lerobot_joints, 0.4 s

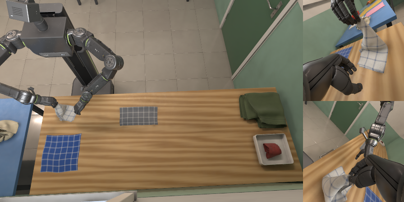R joints 92 39 -107 109 108 -42 -37, 430 -33 945, 0 0 -100, -9 100 0, 0, tips 13 39 103, 17 47 105, 3 47 104, -11 42 102, -23 45 92. L joints 98 50 -134 116 40 -14 49, 451 130 863, 1 -11 -99, -62 78 -9, 32, tips 12 -17 104, 18 -62 105, 3 -62 105, -10 -63 102, -23 -65 92. Torso joints 740. Base. Camera 967 634 2217, -38 2 -92, 4 100 0
{"right_j1.pos": 92.4, "right_j2.pos": 39.0, "right_j3.pos": -107.2, "right_j4.pos": 109.2, "right_j5.pos": 108.1, "right_j6.pos": -42.4, "right_j7.pos": -36.6, "right_grip.pos": 0, "right_thumb_x.pos": 12.6, "right_thumb_y.pos": 38.7, "right_thumb_z.pos": 102.7, "right_index_x.pos": 17.4, "right_index_y.pos": 47.4, "right_index_z.pos": 105.1, "right_middle_x.pos": 3.2, "right_middle_y.pos": 46.8, "right_middle_z.pos": 104.1, "right_ring_x.pos": -10.6, "right_ring_y.pos": 42.0, "right_ring_z.pos": 102.2, "right_little_x.pos": -23.1, "right_little_y.pos": 44.7, "right_little_z.pos": 92.2, "left_j1.pos": 98.0, "left_j2.pos": 50.4, "left_j3.pos": -134.4, "left_j4.pos": 115.8, "left_j5.pos": 40.4, "left_j6.pos": -14.5, "left_j7.pos": 48.8, "left_grip.pos": 40, "left_thumb_x.pos": 12.2, "left_thumb_y.pos": -16.9, "left_thumb_z.pos": 104.2, "left_index_x.pos": 17.9, "left_index_y.pos": -62.1, "left_index_z.pos": 105.5, "left_middle_x.pos": 3.4, "left_middle_y.pos": -61.7, "left_middle_z.pos": 105.3, "left_ring_x.pos": -10.2, "left_ring_y.pos": -62.7, "left_ring_z.pos": 102.4, "left_little_x.pos": -22.8, "left_little_y.pos": -64.5, "left_little_z.pos": 91.7, "t1.pos": 739.7, "forward.pos": 0.0, "left.pos": 0.0, "turn_left.pos": 0.0}

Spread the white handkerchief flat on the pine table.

{"right_j1.pos": 92.6, "right_j2.pos": 39.0, "right_j3.pos": -107.3, "right_j4.pos": 109.2, "right_j5.pos": 108.2, "right_j6.pos": -42.3, "right_j7.pos": -36.5, "right_grip.pos": 0, "right_thumb_x.pos": 14.6, "right_thumb_y.pos": 50.2, "right_thumb_z.pos": 96.8, "right_index_x.pos": 17.0, "right_index_y.pos": 38.8, "right_index_z.pos": 101.5, "right_middle_x.pos": 3.6, "right_middle_y.pos": 43.7, "right_middle_z.pos": 103.1, "right_ring_x.pos": -10.6, "right_ring_y.pos": 42.0, "right_ring_z.pos": 102.2, "right_little_x.pos": -23.0, "right_little_y.pos": 44.6, "right_little_z.pos": 92.2, "left_j1.pos": 103.0, "left_j2.pos": 43.5, "left_j3.pos": -141.5, "left_j4.pos": 112.9, "left_j5.pos": 43.5, "left_j6.pos": -7.3, "left_j7.pos": 45.7, "left_grip.pos": 40, "left_thumb_x.pos": 12.3, "left_thumb_y.pos": -16.7, "left_thumb_z.pos": 104.2, "left_index_x.pos": 17.9, "left_index_y.pos": -62.2, "left_index_z.pos": 105.5, "left_middle_x.pos": 3.4, "left_middle_y.pos": -61.8, "left_middle_z.pos": 105.2, "left_ring_x.pos": -10.2, "left_ring_y.pos": -62.8, "left_ring_z.pos": 102.4, "left_little_x.pos": -22.7, "left_little_y.pos": -64.7, "left_little_z.pos": 91.7, "t1.pos": 739.9, "forward.pos": 0.0, "left.pos": -0.1, "turn_left.pos": 0.0}
